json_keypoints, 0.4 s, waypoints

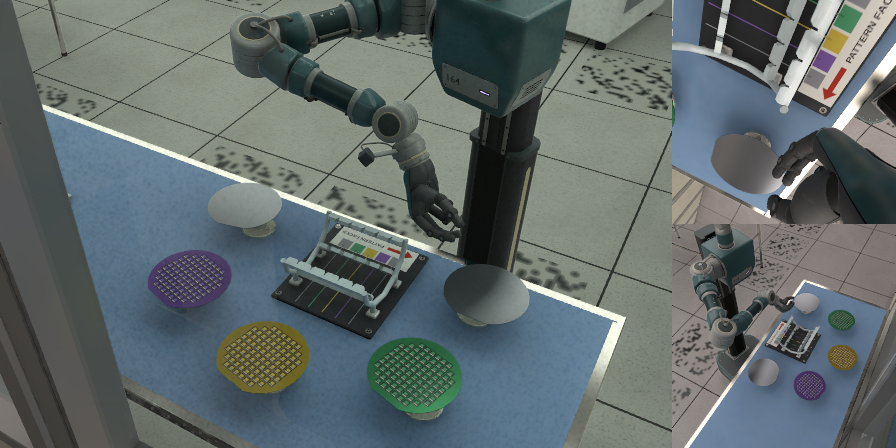R 324 168 126, 0 98 -20, 5 -20 -98, 16, tips 15 31 124, 24 63 126, 7 62 125, -10 40 66, -21 39 60. Base. Camera 1197 742 981, -54 -55 -64, -71 70 0
{"arm": {"points": [324.0, 50.4, 149.9, 322.9, 171.6, 143.5, 324.9, 164.3, 107.8], "thumb": [15.3, 31.2, 124.3], "index": [23.7, 63.0, 125.6], "middle": [6.5, 62.3, 125.5], "ring": [-9.7, 40.2, 65.8], "little": [-20.9, 39.2, 59.6]}, "base": [0.0, 0.0, 0.000]}

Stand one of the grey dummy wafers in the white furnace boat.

{"arm": {"points": [323.5, 45.8, 112.0, 338.2, 166.3, 112.8, 337.4, 161.2, 76.9], "index": [23.9, 62.6, 124.8], "middle": [6.5, 62.5, 125.6], "ring": [-9.7, 40.3, 65.7], "little": [-20.7, 39.2, 59.4]}, "base": [0.0, -0.1, 0.000]}
